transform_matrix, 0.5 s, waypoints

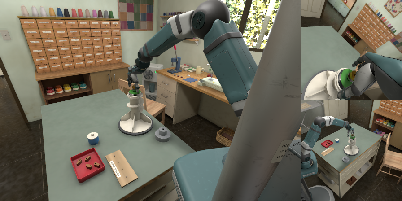R 655 282 287, 0 0 -100, 91 40 0, 57, tips 16 -2 124, 15 97 125, 7 43 73. Base. Camera -176 328 635, 87 -16 -46, -17 -99 2
matrix: -0.404 0.915 0.003 0.655 0.915 0.404 0.003 0.282 0.002 0.004 -1.000 0.287; gripper: 0.057; thumb: 0.016 -0.002 0.124; index: 0.015 0.097 0.125; middle: 0.007 0.043 0.073
base: 0.000 0.000 0.000

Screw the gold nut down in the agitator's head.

matrix: -0.415 0.910 0.003 0.635 0.910 0.415 0.003 0.281 0.001 0.004 -1.000 0.287; gripper: 0.058; middle: 0.007 0.044 0.074
